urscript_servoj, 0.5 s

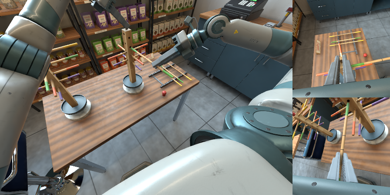R joints 66 88 -56 130 -65 49 40, 486 -295 1107, 39 68 -62, 11 -70 -70, 9. L joints 92 -13 -47 45 -100 86 -30, 717 -256 1211, 6 -64 -77, -100 -10 0, 9. Torso joints 703. Base. Camera 121 -40 1421, 54 -30 -79, -49 -87 0
servoj([1.1517, 1.5431, -0.9774, 2.2745, -1.1396, 0.8593, 0.6907]) # right
rq_move(238) # right
servoj([1.6138, -0.2214, -0.8243, 0.7814, -1.7450, 1.4989, -0.5189]) # left
rq_move(237) # left
set_torso([0.703])
set_base([0.000, 0.000, 0.0000])

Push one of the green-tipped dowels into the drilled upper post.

servoj([1.1599, 1.4918, -0.9695, 2.2282, -1.1574, 0.8888, 0.7025]) # right
servoj([1.6140, -0.2219, -0.8244, 0.7804, -1.7453, 1.4987, -0.5198]) # left
rq_move(255) # left
set_base([0.000, 0.000, 0.0002])
